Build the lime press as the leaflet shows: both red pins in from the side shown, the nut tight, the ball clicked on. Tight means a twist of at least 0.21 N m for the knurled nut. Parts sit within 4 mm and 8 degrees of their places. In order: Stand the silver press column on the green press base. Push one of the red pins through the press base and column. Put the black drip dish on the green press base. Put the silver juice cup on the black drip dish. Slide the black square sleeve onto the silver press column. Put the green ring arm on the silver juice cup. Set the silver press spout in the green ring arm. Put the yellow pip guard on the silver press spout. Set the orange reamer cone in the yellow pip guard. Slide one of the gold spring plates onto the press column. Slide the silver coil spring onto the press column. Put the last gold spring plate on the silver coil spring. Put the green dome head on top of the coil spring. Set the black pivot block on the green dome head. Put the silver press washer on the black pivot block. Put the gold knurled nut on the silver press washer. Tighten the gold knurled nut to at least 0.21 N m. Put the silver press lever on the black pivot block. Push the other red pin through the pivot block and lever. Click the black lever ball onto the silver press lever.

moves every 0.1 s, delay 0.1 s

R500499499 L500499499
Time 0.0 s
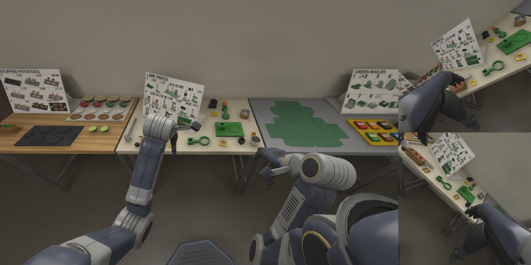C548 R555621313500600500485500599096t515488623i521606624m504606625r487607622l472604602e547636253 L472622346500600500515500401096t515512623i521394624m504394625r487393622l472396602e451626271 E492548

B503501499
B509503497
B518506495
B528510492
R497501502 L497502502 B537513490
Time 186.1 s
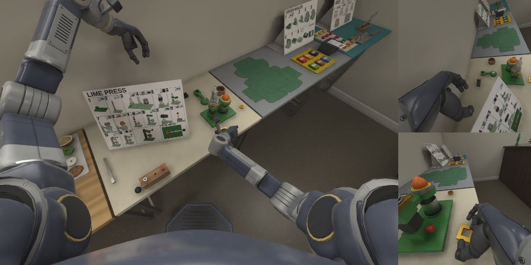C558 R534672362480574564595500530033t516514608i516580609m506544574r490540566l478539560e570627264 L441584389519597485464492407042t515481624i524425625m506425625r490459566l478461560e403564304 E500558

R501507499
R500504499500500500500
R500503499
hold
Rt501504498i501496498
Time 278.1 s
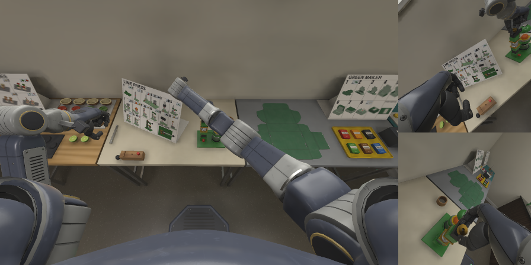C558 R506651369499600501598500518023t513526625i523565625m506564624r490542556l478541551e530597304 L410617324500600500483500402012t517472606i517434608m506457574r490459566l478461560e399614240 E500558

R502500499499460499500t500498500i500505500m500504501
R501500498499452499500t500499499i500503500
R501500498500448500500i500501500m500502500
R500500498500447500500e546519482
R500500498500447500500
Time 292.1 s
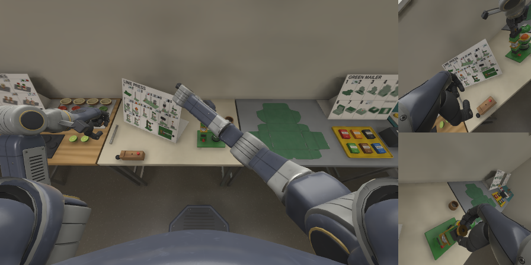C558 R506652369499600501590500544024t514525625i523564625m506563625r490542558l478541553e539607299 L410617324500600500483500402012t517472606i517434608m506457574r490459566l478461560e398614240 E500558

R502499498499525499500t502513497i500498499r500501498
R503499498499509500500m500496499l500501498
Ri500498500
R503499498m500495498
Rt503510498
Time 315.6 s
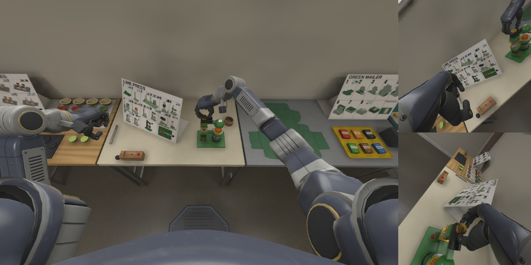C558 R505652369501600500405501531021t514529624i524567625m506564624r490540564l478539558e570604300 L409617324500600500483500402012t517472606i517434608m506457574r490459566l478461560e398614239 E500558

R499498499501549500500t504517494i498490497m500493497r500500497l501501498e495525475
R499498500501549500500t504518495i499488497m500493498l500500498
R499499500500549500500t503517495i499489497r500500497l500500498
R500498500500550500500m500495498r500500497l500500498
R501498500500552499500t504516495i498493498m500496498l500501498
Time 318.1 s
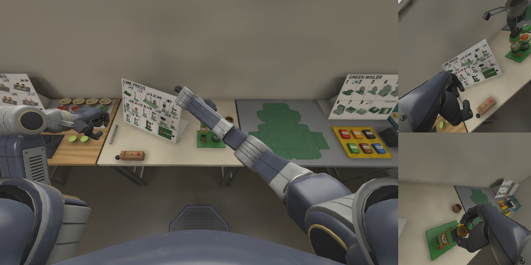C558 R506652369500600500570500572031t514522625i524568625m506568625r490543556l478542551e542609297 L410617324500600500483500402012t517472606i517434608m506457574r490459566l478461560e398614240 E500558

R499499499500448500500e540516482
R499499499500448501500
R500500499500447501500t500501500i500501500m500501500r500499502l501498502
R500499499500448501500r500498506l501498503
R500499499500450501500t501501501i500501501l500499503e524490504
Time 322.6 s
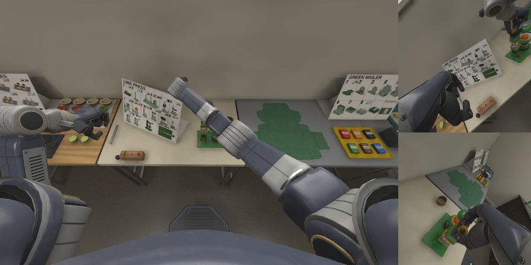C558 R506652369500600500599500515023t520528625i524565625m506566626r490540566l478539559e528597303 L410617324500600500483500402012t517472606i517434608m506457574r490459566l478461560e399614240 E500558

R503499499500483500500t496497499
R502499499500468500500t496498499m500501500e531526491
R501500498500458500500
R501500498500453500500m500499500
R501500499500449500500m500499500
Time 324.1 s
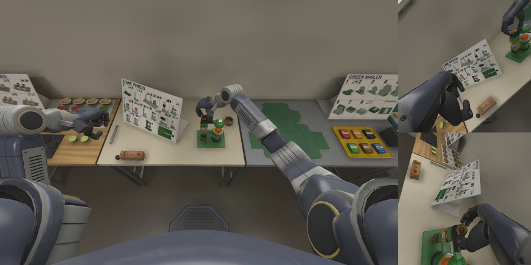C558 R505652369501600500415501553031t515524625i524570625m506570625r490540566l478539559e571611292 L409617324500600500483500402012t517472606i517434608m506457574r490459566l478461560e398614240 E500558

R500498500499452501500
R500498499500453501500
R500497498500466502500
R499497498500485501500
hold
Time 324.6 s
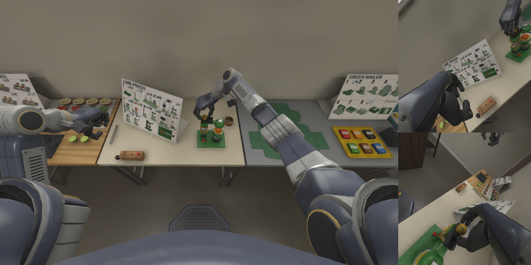C558 R505651369500600500402500479031t515524625i524570625m506570625r490540566l478539559e561596307 L410617324500600500483500402012t517472606i517434608m506457574r490459566l478461560e398614239 E500558

hold
hold
R502499499
Rt500506500i500495500m500495500
R501499499500501500500
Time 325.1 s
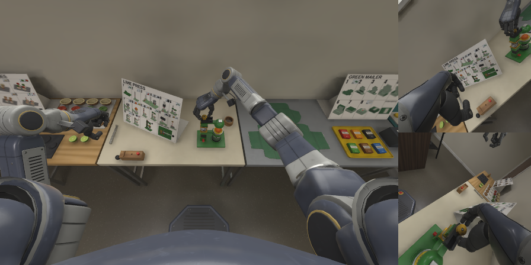C558 R505651369500600500402500478031t515524625i524570625m506570625r490540566l478539559e560595308 L409617324500600500483500402012t517472606i517434608m506457574r490459566l478461560e398614240 E500558

R501499499500507500500t500502500i500498500m500498500
R501500499500523500500t501508498i500497499m500498499r500500499l501500499
R502500499500538500500t501513496i499494498m500496498r500500497l501500497
R502500498501545501500t502515496i499493498m500494498e526528470
R501499498501548501500t504514496i499492498r500500497
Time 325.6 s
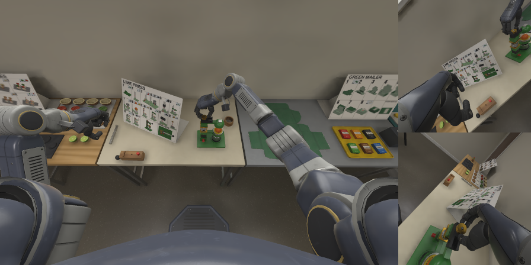C558 R506652369501600500402501519020t513530624i524567625m506564624r491540564l479539557e567602302 L409617324500600500483500402012t517472606i517434608m506457574r490459566l478461560e398614239 E500558

R500498499500548501500t505514496i498489497m500496498r500500497l500500498
R499499499500548500500t506513497m500497499l500500498
R498499499500548500500t506509498i498491498m500499500r499500497l500501498
R498499499500549500500t507506499i499494499m500501501r499500497l501501498
R498499498500551500500t507503500i500498500m500503502l500501498
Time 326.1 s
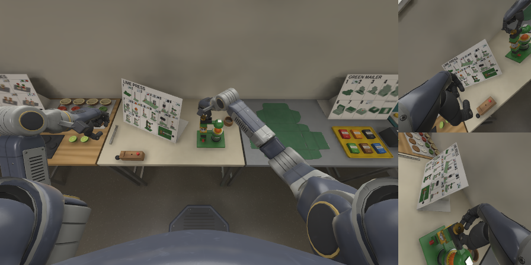C558 R506652369500600500454500589013t511533623i523562625m506559623r490540560l479540554e570614289 L409617324500600500483500402012t517472606i517434608m506457574r490459566l478461560e398615239 E500558

R497499497500552499500t505503500m500502501r500501498l500501498
R495499497500552499500t505501500i501501500m500502501r500502499e466494516
R495499498500553499500t506495502i501503501m500503501r500500508l501498507e462487522
R495499499500553499500t510493502e456481524
R495499499500553499500t512494502e452475523
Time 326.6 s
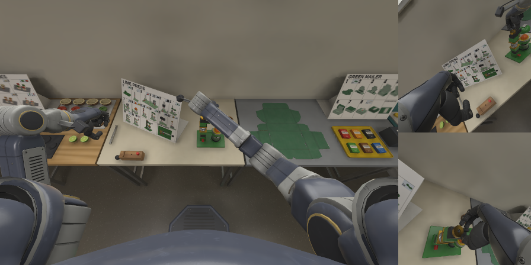C558 R507652370499600500549500587016t506532623i524563625m506563625r490540562l479539556e554614293 L409616324500600500483500402012t517472606i517434608m506457574r490459566l478461560e397614240 E500558

R495499499500551499500t515495501e450471522
R497498500500547499500t515500500e452467519
R500499500499543499500t510505499
R502499497499529499500t503504500
R502498495500512500500t495503500
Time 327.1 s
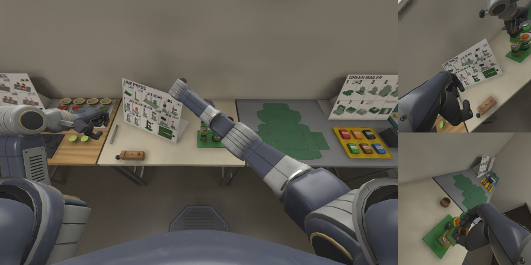C558 R507652370500600500598500520023t522527624i524564626m506564625r490540566l479539560e531599302 L410617324500600500483500402012t517472606i517434608m506457574r490459566l478461560e399614240 E500558

Rt493502500
R502499497t493502500
Rt494502500
Rt495497499i500506500m500506500
R502500499499498500500t496497499
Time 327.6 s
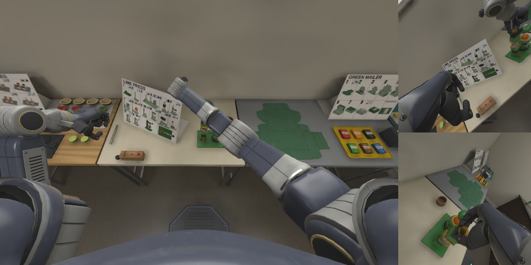C558 R506651369500600500599500515023t516526625i524564626m506565625r490540566l479539560e528597303 L410617324500600500483500402012t517472606i517434608m506457574r490459566l478461560e398614240 E500558

R502499499500489500500
R502499499500474500500t499498499m500501500
R502500498500462500500t501500500
R502500499500454500500
R501499499500450500500e545525483
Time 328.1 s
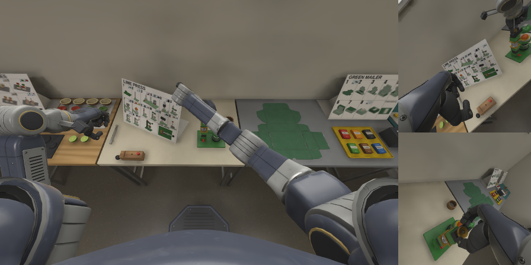C558 R507652369500600500583500555033t514522624i524570626m506570625r490540566l479539560e538605300 L410617324500600500483500402012t517472606i517434608m506457574r490459566l478461560e398614240 E500558

R500499499500448500500t501502500
R500500499500447501500
R500500500500447501500t501503500e538512482
R500499500500447501500
R500499499500448501500
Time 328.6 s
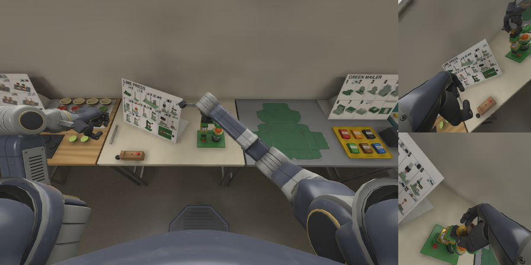C558 R506652369501600499499501600032t515523625i524570626m506570625r490540566l479539560e560616290 L410617324500600500483500402012t517472606i517434608m506457574r490459566l478461560e398614240 E500558

R501499500501450501500e526492502
R501499500501451501500t499501499
R502499500500452501500
R501499500499452501500
R501499500499452501500
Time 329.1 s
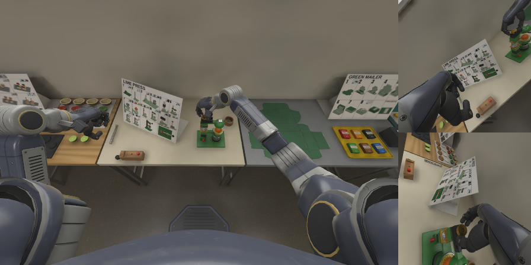C558 R505652369501600500419501559030t515525624i524570626m506570625r490540566l479539560e572611292 L409616324500600500483500402012t517472606i517434608m506457574r490459566l478461560e398614240 E500558

R500498500499453501500t500499501
R500497499499454501500
R500497499500458501500
R500497499500475501500
R500498498500491501500
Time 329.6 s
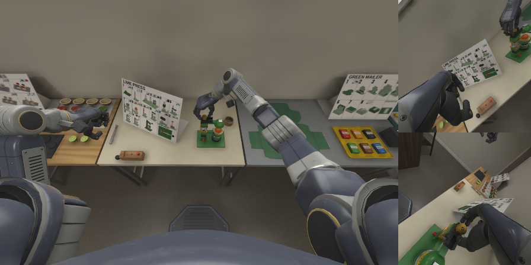C558 R505651369500600500402500481031t515524625i524570626m506570625r490540566l479539560e563596307 L409617324500600500483500402012t517472606i517434608m506457574r490459566l478461560e398614239 E500558

hold
hold
hold
hold
R501500499500502500500t500505500i500495500m500495500
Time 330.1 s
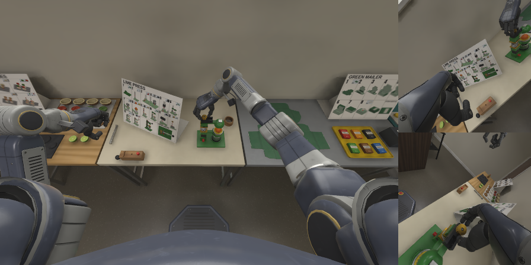C558 R505651369500600500402500478031t515524625i524570626m506570625r490540566l479539560e560594308 L409616324500600500483500402012t517472606i517434608m506457574r490459566l478461560e398614240 E500558

R501499499501506500500
R502500499501521499500m500495500
R502500499500537499500t501507498i499498499m500498499l500500499e527525476
R501499498500546500500t501512496i499495498m500497498r500500497l500500498
R500499498500549501500t502511497l501500497e512531468
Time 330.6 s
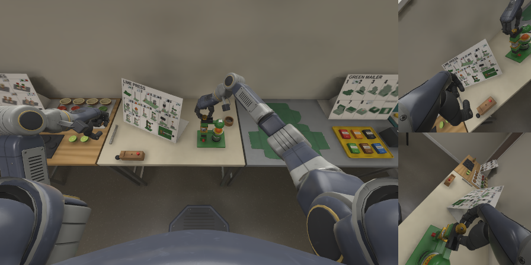C558 R506652369501600500402501517022t514529624i524567626m506564625r490540566l479539559e568601302 L409617324500600500483500402012t517472606i517434608m506457574r490459566l478461560e398614239 E500558

R500498499501549501500t503509498i499494498r500500497
R500498500501549500500t505511497i499491498m500498499r500500497l501501497
R499499499500549500500t506511497m500498499
R499499499500550500500t506511497i499491498m500497499r500500497l500500498
R498499499500551500500t507509498i499494498m500499500r500500497l500500498
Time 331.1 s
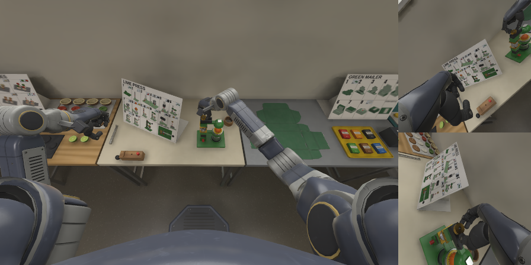C558 R506652369500600499455501589015t511532623i524563625m506561623r490540561l479540555e569615288 L409617324500600500483500402012t517472606i517434608m506457574r490459566l478461560e398614240 E500558

R497499498501551499500t505508498i499497499m500500501l500500498
R496499498500552499500t506506499i500499500r500501497l500501498
R495499498500553499500t506502500i500501501m500501501
R495498499500553499500t507499501m500501501l500501499
R495498500500553499500t509492503i500504501m500503502r500499508l500499507e455474525
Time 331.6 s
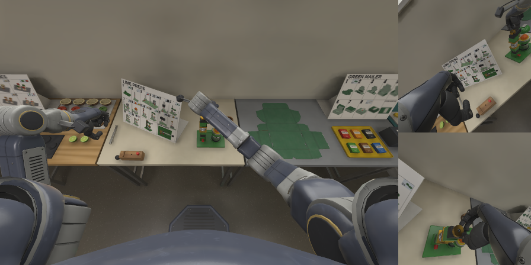C558 R507652369500600499549501587010t506537622i523561624m506561624r490541557l479540552e553615292 L409616324500600500483500402012t517472606i517434608m506457574r490459566l478461560e397614240 E500558

R495498500500551499500t511490503e454468524
R494498499500546500500t513488504
R493498499500542500500t515487504m500501500
R492499500500529500500t517487504r500500501
R491500501500512500500t519485504
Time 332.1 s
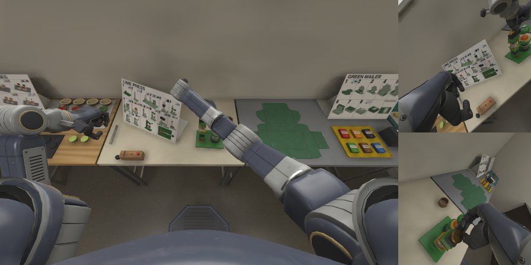C558 R508651369500600500598500520013t504536622i523564625m506564625r490540565l479539559e531601303 L409616324500600500483500402012t517472606i517434608m506457574r490459566l478461560e397614241 E500558

Rt521485504
Rt523484504
Rt525483503
Rt526477502i500506500m500506500
R495502503500499500500t525476501
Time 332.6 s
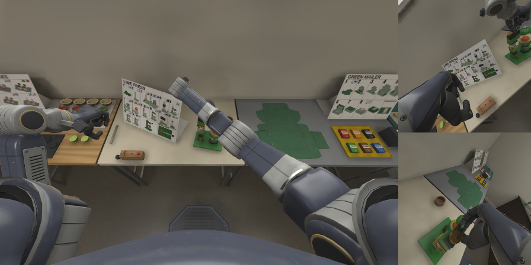C558 R507651369500600499599500515017t510532623i523564625m506565625r490540566l479539559e527597304 L409616325500600500483500402012t517472606i517434608m506457574r490459566l478461560e397614241 E500558

R494501503501497500500t525478501m500504500
R495501504501497500500t525484500m500501500
R497501506501491500500
R499500506500476500500t526499499
R500499505500463500500t525507499
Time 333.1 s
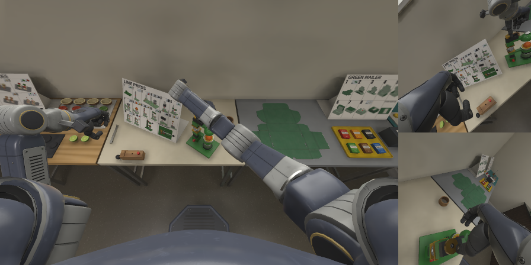C558 R507652369500600499595500530049t512506624i523570625m506570625r490540566l479539559e531600303 L410617325500600500483500402012t517472606i517434608m506457574r490459566l478461560e398614241 E500558

R501499505501457501500t523512499
R500499504501457501500t518516499e538521486
R499499501500472500500t513514498
R499498499500490499500t507513498
R499498499t503512498
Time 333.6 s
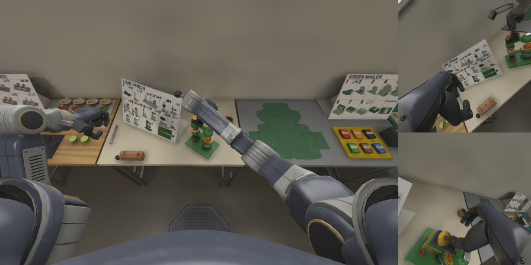C558 R506652369500600500558500582039t532516624i523570625m506570625r490540566l479539559e548613295 L409617324500600500483500402012t517472606i517434608m506457574r490459566l478461560e397614240 E500558

Rt501512499
Rt490504500i500497500m500496500
Rt485502501i500496500m500495500
Rt485501501i500496500m500495500
Ri500496501m500495500
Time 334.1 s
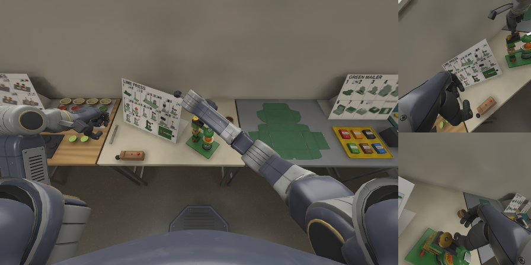C558 R506651369500600500558500581024t521527624i523567625m506566625r490540566l479539559e549613294 L410617324500600500483500402012t517472606i517434608m506457574r490459566l478461560e398614240 E500558

Rt496503500i500496500m500495500
Rt499504500i500495500m500495500
Rt499504500i500494500m500495500
Rt500504500i500495500m500495500
Rt500504500i500494500m500494500
